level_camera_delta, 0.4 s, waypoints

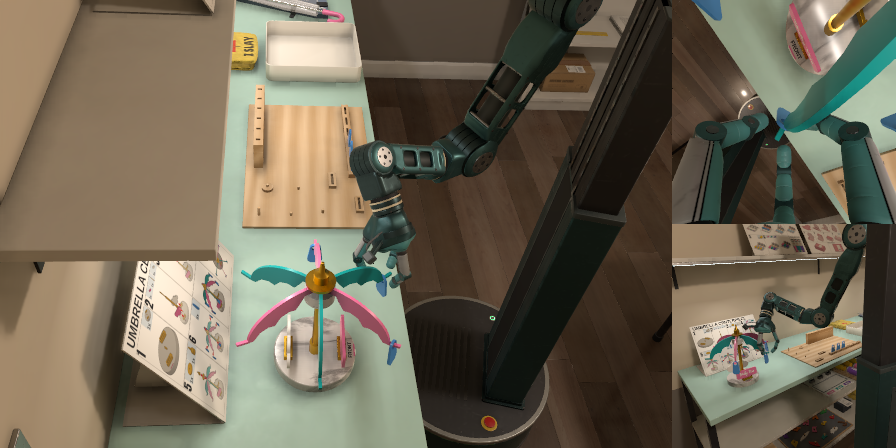R 171 1000 829, 5 100 -8, -54 9 84, 42, tips 0 -30 152, 25 15 152, -25 15 152. Base. Camera 1183, 5 72 69, 100 -7 0

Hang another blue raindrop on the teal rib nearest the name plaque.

R500531500500500500501i500500500m500500500 B500500500
